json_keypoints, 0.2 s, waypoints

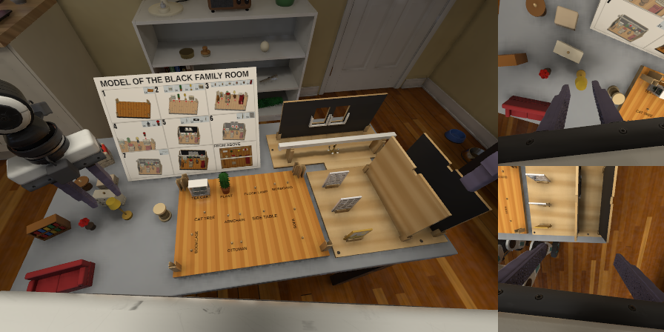R 330 -410 288, 0 0 -100, 5 -100 0, 128. L 366 354 122, 0 -1 -100, 62 -79 0, 42. Base. Head 2 54. Camera 143 2 566, 59 2 -81, 3 -100 0
{"right": {"points": [330.3, -409.9, 407.6, 326.0, -335.8, 287.7, 333.7, -483.6, 287.4]}, "left": {"points": [366.4, 355.0, 242.1, 385.2, 329.8, 122.2, 347.0, 378.7, 122.1]}, "base": [0.0, 0.0, 0.000], "head": [0.033, 0.944]}

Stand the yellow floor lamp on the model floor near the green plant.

{"right": {"points": [330.2, -409.6, 407.5, 325.9, -335.6, 287.6, 333.5, -483.4, 287.4]}, "left": {"points": [367.1, 354.4, 241.0, 386.1, 329.7, 121.0, 347.8, 378.6, 121.0]}, "base": [0.1, 0.0, 0.000]}
